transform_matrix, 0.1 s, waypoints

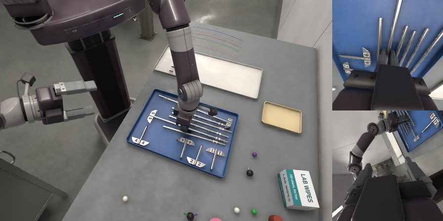R 426 -168 269, 9 94 -33, -10 -33 -94, 94. L 545 98 17, 0 0 -100, -55 84 -1, 13. Base. Camera 829 -187 717, -46 32 -83, 57 82 0
right matrix: 0.991 -0.099 0.085 0.426 -0.113 -0.325 0.939 -0.168 -0.065 -0.940 -0.334 0.269; gripper: 0.094
left matrix: -0.838 -0.545 0.005 0.545 -0.545 0.838 -0.004 0.098 -0.002 -0.006 -1.000 0.017; gripper: 0.013
base: 0.000 0.000 0.000

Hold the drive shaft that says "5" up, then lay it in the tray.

right matrix: 0.992 -0.094 0.082 0.427 -0.108 -0.327 0.939 -0.168 -0.062 -0.940 -0.334 0.269
left matrix: -0.835 -0.550 0.003 0.545 -0.550 0.835 -0.002 0.098 -0.001 -0.003 -1.000 0.017; gripper: 0.015
base: 0.001 0.001 -0.001
